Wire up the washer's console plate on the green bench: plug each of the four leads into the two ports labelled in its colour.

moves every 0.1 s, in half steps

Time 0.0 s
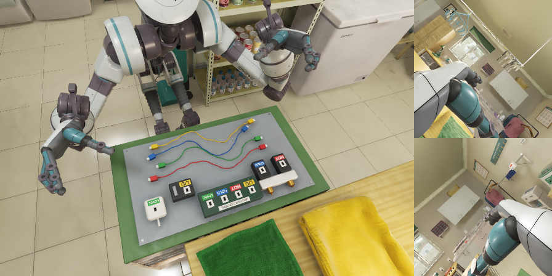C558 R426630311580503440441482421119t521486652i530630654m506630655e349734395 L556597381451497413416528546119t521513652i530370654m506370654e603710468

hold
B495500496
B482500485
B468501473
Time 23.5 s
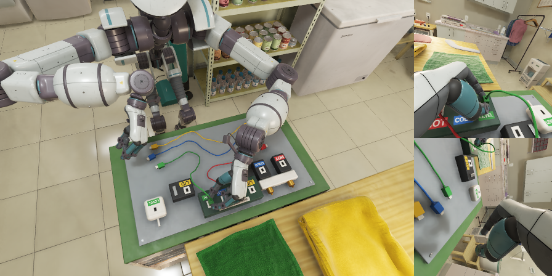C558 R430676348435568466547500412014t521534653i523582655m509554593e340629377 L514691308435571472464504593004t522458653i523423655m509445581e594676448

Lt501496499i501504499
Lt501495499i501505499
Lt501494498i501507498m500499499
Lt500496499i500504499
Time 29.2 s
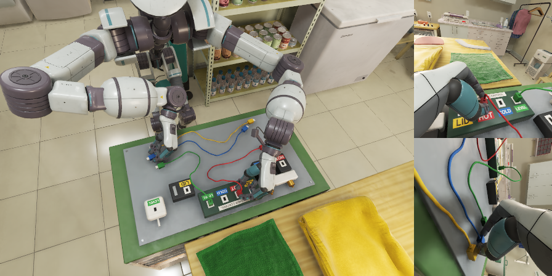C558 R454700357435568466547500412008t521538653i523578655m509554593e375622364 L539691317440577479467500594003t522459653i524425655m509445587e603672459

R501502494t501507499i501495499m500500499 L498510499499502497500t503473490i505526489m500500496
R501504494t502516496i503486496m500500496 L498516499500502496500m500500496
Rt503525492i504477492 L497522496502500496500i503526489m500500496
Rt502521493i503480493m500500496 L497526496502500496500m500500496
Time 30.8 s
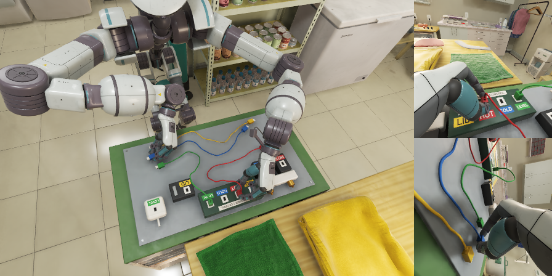C558 R455696356440571462547493412004t521541653i524575655m509556579e373622365 L539692317442579479468502595004t524458653i525425655m509444578e603672459

R526416479477498460500t501504499i500495499m500500501e456474521 L496494498t500501500i499500500
R538410472476498453500e455482518 L498496499i500499500
R551412465480494450500t501506498i500494498e461492516 Lt501500500i500499500
R559424457483490449500t501507498i501493498e461506512 L502496501t501501499i500497499
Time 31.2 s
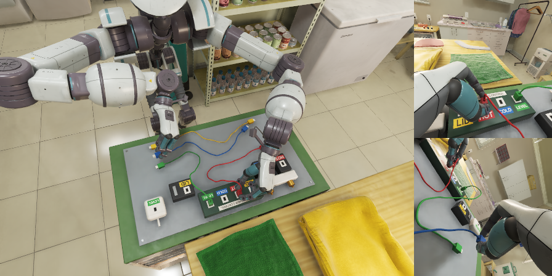C558 R464680350463579451542467416005t522540653i524575655m509556580e364618368 L539691317442579479468502595007t523460653i525423655m509444578e603671459

R567436450486488446500t501509498i501492498m500500499e461516508 L510474507t501503499i499496499
R570446447491484445500t501510498i501491498e462530506 L517450520498500499500i500497500
R574454445499480446500i502490497e460536505 L525434541490498488500t500503500m500501503
R575460441506478447500t501510497e465540503 L525434563480498477500t499502501i500499501m500501508
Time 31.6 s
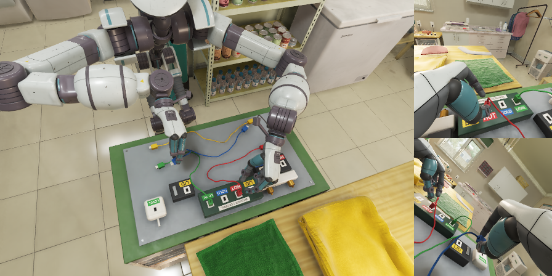C558 R482666337506584446533447422004t521541653i524575655m509556579e357622370 L543680322447581474467509594011t524463652i524419655m509445580e606667463

R580470437514478449500t501511497i502488496e474544498 L523442580475496465500t498502501i499499500m500501510
R583480434521476452500t501512497e487548494 L521460588474492458500t498502501i499499500m500501509
R585494430530478457500e503542488 L518476591475488455500m500500506
R586506429535480459500e517540484 L515484592478486454500
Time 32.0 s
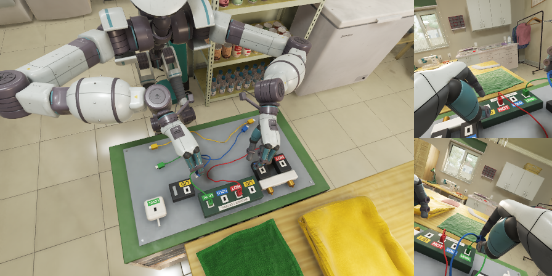C558 R502662325540585465528452417004t521541653i524575655m509556579e356630368 L549672341476586455468537587014t522466653i523418655m509446591e613663481

R584524432540484464500e533544478 L512494595483482454500m499500503
R579544434544486468500e543548476 L512504595487476454500
R568570442550490471500e542546478 L511508592495472455500
R552586452553494474500 L510510589503470457500
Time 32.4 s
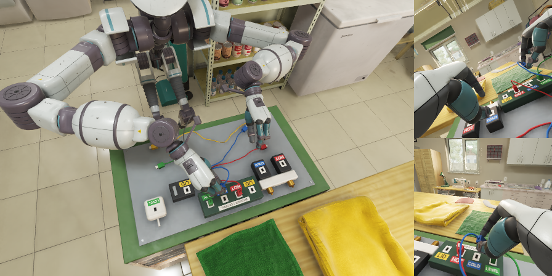C558 R518672313559581498528477407004t521541653i524575655m509556579e364638364 L553672361513584447469554578014t522466653i523418655m508446593e616661493

R529590468553498482500 L508516588513466460500
R513574482551500487500 L506522588523466462500
R504548493533500492500e509520495 L507528586534468467500e487478449
R501524498 L509532582541470471500e488474447
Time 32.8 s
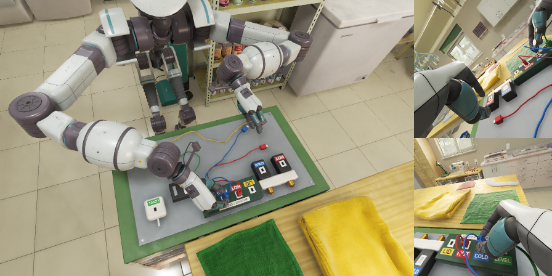C558 R521685311565573521528503404004t521541653i524575655m509556579e369646362 L556676380544583468464550579014t522466653i523418655m508446593e615659488

R500508500t502510497i501490497 L508532571539476479500
Rt501507498i501494498 L504532555534482485500
R502504501t501505499i501496499m500500501 L504532546532486489500e493476472
Rm500500502 L502532541532490489500e490434475
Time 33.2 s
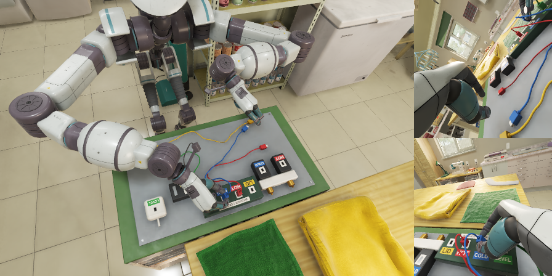C558 R522686311565573521528503404004t521541653i524575655m509556579e369646362 L558683393556583492459535584014t522466653i523418655m508446593e614656482

L500534536533490492500e491408478
Re500498500 L499534533532490493500e485404477
Re500500500 L500534531532492493500e481414475
L501536525540494495500e479428470
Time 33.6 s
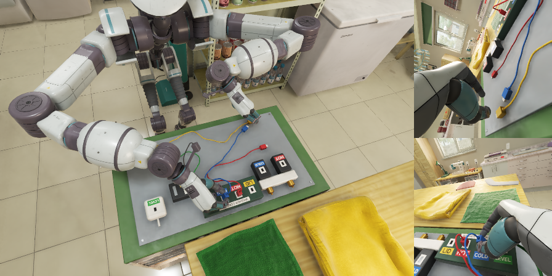C558 R521686311565573521528503404004t521541653i524576655m509556581e369646362 L558690402561578515456518588014t522466653i523418655m508446593e611637477

L499538520547494499500e476446462
L497524510536496500500e482466469
L498508504
hold
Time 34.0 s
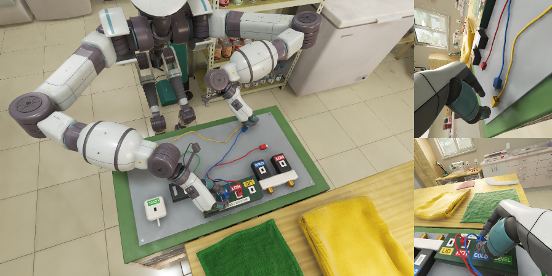C558 R521686311565573521528503404004t521541653i524576655m509556581e369646362 L558694404561573531454500589014t522466653i523418655m508446593e607629471

hold
R500500500
hold
hold
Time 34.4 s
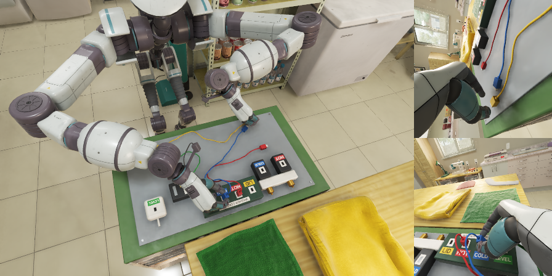C558 R521686311565573521528503404004t521541653i524576655m509556581e369646362 L558694404560573531454500589014t522466653i523418655m508446593e607629472

hold
hold
hold
hold
hold
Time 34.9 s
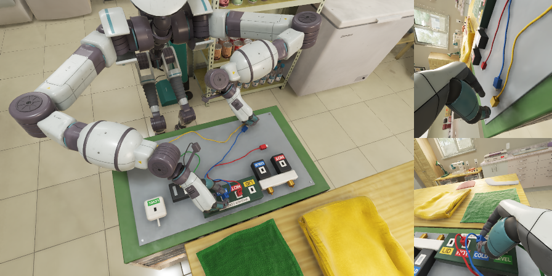C558 R521686311565573521528503404004t521541653i524576655m509556581e369646362 L558694404560573531454500589014t522466653i523418655m508446593e607629472

R503502499510504494500 L496510500500502500500t500499500e497494496
R507504499519508489500 L494520499t500497500i500503500e498490495
R505506498515506492500 L496526500500502500500t500496499m500499499e496492494
R503506499 L500526500t500499500i499500500m500499500e497492496
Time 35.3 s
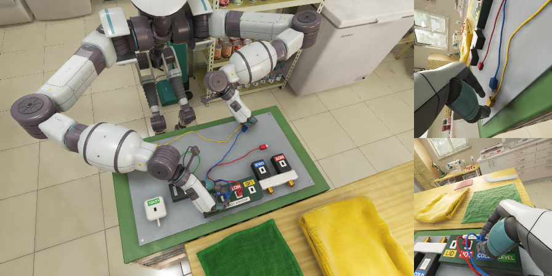C558 R522686311570568525525509404004t521541653i524576655m509556581e369648361 L557697404561573530455500589011t522464653i523419655m508446593e606628470

R500504500 L502522501t500499500i500501500e495490496
L500516500t500496499i500504499m500500499e495486496
Lt499500500i500501500m500500501
L500504500t500498500i500502500m501500500
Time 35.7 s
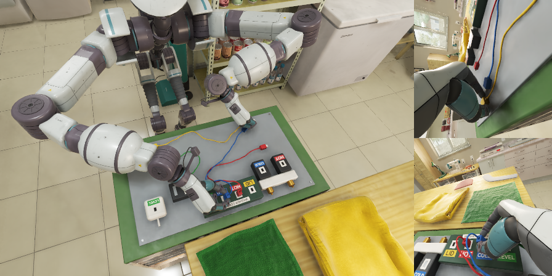C558 R523687311570567525525510404004t521541653i524576655m509556581e369648361 L557701404561573530455500589007t522461652i523422654m508445592e605626469

Lt501495499i501505499m500500497
Lt500501500i500499500m500500501
Lm500500501
Lt500504501
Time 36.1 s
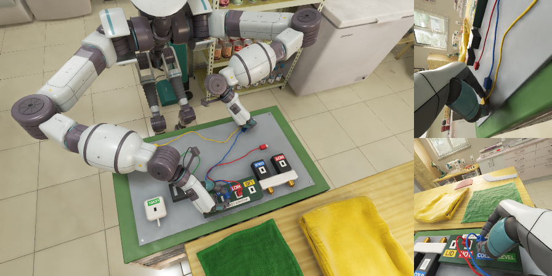C558 R523686311570567525525510404004t521541653i524576655m509556581e369648361 L557701404561573530455500590007t521461653i524422654m509446593e606626469

Lt500502501i500498501
hold
R500502500502502496500 Li499498501
R499504502501502494500 Li499497501
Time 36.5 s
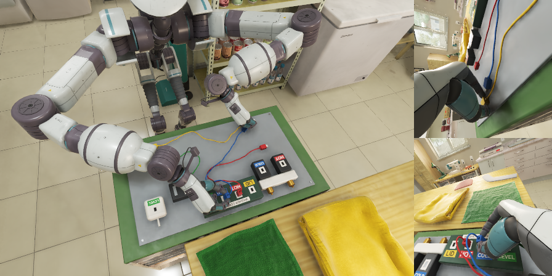C558 R523687311571566525524510404004t521541653i524576655m509556581e369649361 L557701404561573530455500590010t521464654i523421655m509445593e606626469

hold
R500502500499500497500
R501504498
R500508500
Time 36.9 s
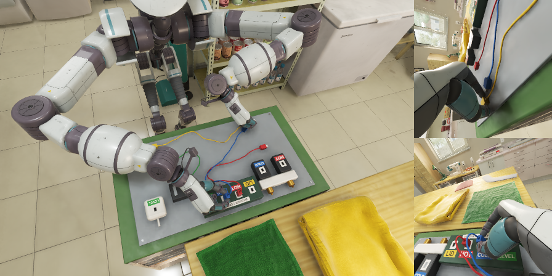C558 R522687311572565524524509403004t521541653i524576655m509556581e368650362 L557701404561573530455500590010t521464654i523421655m509445593e606626469

R500510500
R500512500 Li500498500
R500512500t500507498i500493498
Rt500508498i500492498
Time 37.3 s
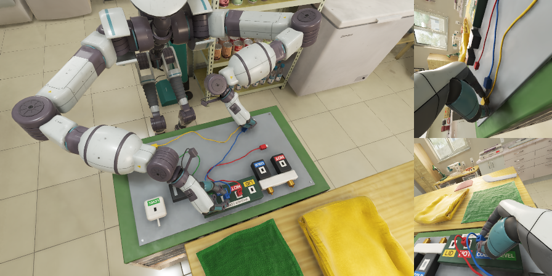C558 R522688311572565524524509403004t522541653i524576655m509556580e368651362 L557701404561573530455500589011t521464654i523420655m509445593e606626469

Rt501509498i501491498m500500499 Li500499500
Rt501510497i502490497
Rt501512497i502488497m500500499
R500508500499500506500
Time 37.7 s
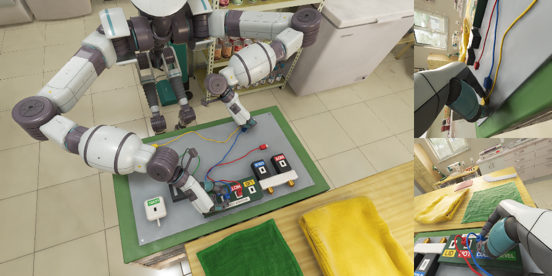C558 R522688311572565524524509403003t522542653i524575655m509556579e368651362 L557701404561573530455500589011t521464654i523420655m509445593e606626469

R500506500498500513500m500500499 Li499500500
R500506500497500516500i502488496
R498506499497500516500
R498506499497500516500
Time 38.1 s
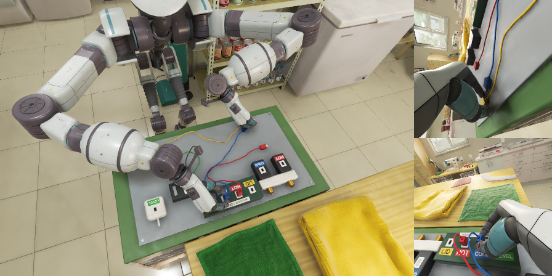C558 R522688311565573522524509403003t522541653i525575655m509556579e370648361 L557701404561573530455500589011t521464654i523420655m509445593e606626469

R498506499494502517500e517474497 Li500500499
R498504499494502517500
R498506499497500516500 Li500501500
R496506498498500513500
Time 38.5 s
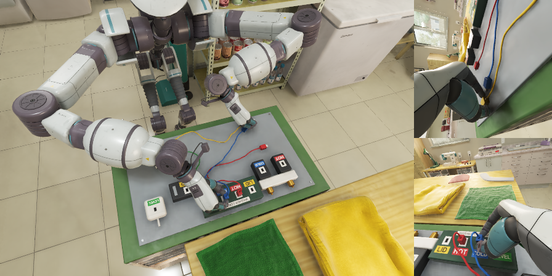C558 R522688311557580519522508403003t522541653i525575655m509556579e373643361 L557701404561573530455500589010t521464654i523421655m509445593e606626470

R496506498499500506500
hold
hold
R498514499504500493500t501520494i502481494m500500501 Lt500495500i500504500
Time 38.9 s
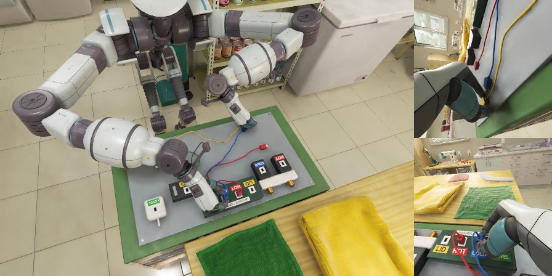C558 R522688311557580519522507403003t522541653i525575655m509556579e374642360 L557701404561573530455500589010t521463654i523421655m509445593e606626470

R496520498507500486500t502528489i503473489 Lt500496499i500503499
R495524497 Lt501487497i502512497m500500497
R498528499t503528489i505472489 Lt501486496i502514496m500501496
R502532501500500504500 L501502498t501490498i502510498
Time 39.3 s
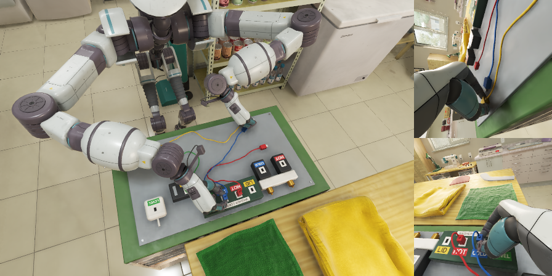C558 R521689311562576521523508403002t522543653i524575655m509556579e371646361 L557701405561573530455500590003t521459653i524425654m509446590e606626469

R502536501499500506500m500500499 Lt501490497m500500496
R502540501e507500499 Lm500500496
R500540500e505506498 Lt501491497m500500496
R501546498e505510498 Lt501492498i501508498m500500496
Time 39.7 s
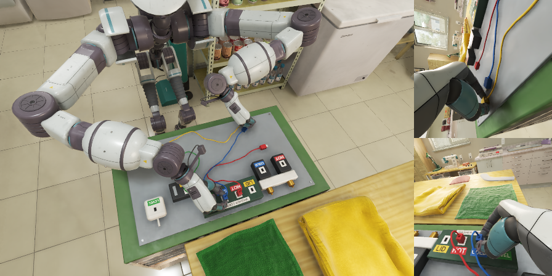C558 R521691311561577520523507403002t523542653i525574655m509556578e372645361 L557701405561573530455501589003t521458653i524425655m509446586e605626469

R501550498e504518497 Lt501493498m500500496
R503550499 Lt502492498i501508497m500500496
Lt502493498m500500496
Lm500499497
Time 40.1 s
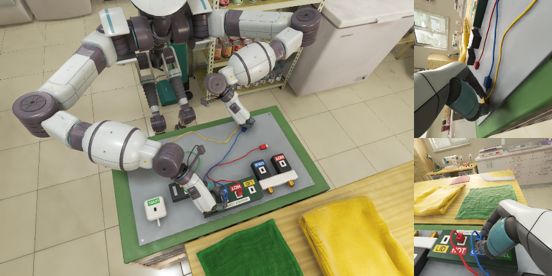C558 R521691311562576519523506403002t524542653i525574655m509556578e372646361 L557701405561573530455500590003t522459653i524425655m509446581e606626469

Lt501491498i501509498
Lt501487496i501512496m500499499
Lt502485496i502514496
L504504493t502486496
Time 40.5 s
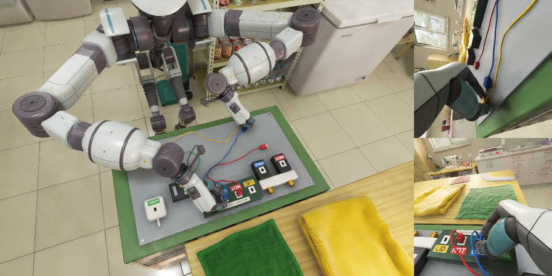C558 R521691311562576520523506403002t524542653i525574655m509556578e372646361 L557701405561573530455500589003t521458653i524425654m509445579e606626469

L503506488i502513496
Lt502488496i502512496
Lt502489497i501511497
Li502510497
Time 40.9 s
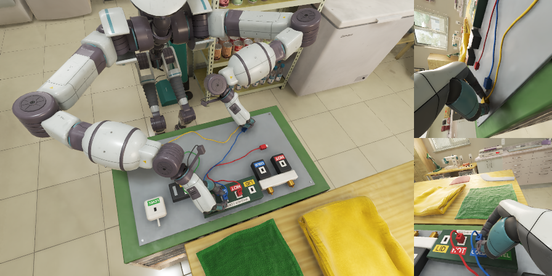C558 R521691311562576519523506403002t524542653i525574655m509556578e372646361 L557701404561573530455500589004t521458653i524425655m509445579e605626469

Lt502489497
hold
R503530499t500523492i503478492m500500503 L503488490491500500500
R502504501503500504500t499509497i500492497m499499507 L503464486476502499500
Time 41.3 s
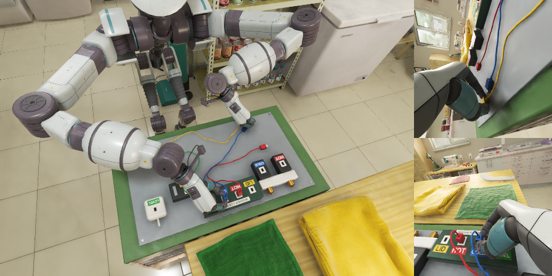C558 R521690311561577520523507403003t523542653i526574655m509555579e372646361 L557699403561575526455505589004t521458653i524425655m509445579e606626470

R502496501t498496500i498505500m499497510 L502444474462504501500e507482532
R502496501t498492500i498508500m499498510 L497436461453504501500e508482529
Rt499492500i498508500m500500508 L497438447448506506500e510494529
L495450437450512511500e515510534
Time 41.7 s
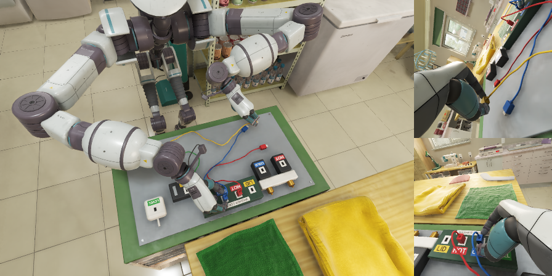C558 R521690311560577520523507403013t521534653i523582655m509553591e372645361 L557686393559581497458534584004t521458653i524425655m509445579e608623476

R495480497t500499500i499501500m500501503 L498458430452516517500e521518544
R487452498m500501502 L501468425456520521500e524532547
R475424506491500500500i500499500 L502472423460524527500e526534557
R465410516479500501500 L500476422465528532500e526536561
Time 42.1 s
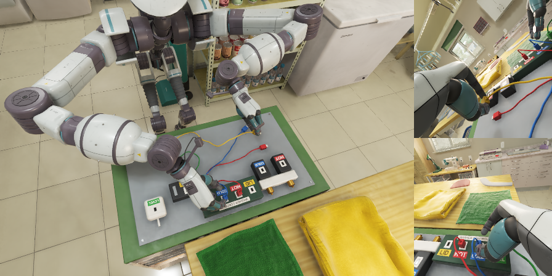C558 R517678311560578517523503403014t521534653i523582655m509554593e369641362 L556679375542583464462552577004t521458653i524425655m509444579e612628485

R454412531465500503500 L501482420470530534500e525542559
R445422540455502505500 L503486417477532538500e521538553
R437438552451504509500 L505492411486532542500e514532536
R433452561452506517500 L506494410492532547500e506522519
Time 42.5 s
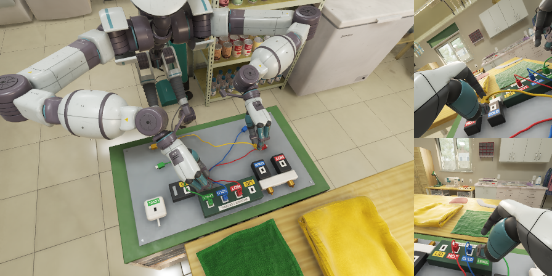C558 R505663320556582488521472406014t521534653i523582655m509554593e356633368 L555676356509585448464551578004t521458653i524425655m509445579e615635494

R431468569455510523500 L505500409499528548500e502516496
R430482575458514526500 L507502408502526550500e495506478
R432496576463516531500 L505510407507522550500
R432506576469520536500e503466508 L505516407510518552500
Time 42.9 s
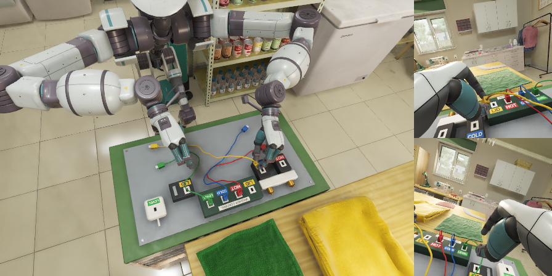C558 R489659334537583458519449416014t521534653i523582655m509554593e347629372 L554677337470583453463535586004t521458653i524425655m509445579e614636489

R439514570477522538500e521454502 L505524413512514548500t503489497
R447520563485522539500e536454495 L506532425514510545500e483510438
R449526560493522541500e546458492 L506540438517508542500e491542442
R448534561500524545500e557456488 L507544454522504542500e493568454
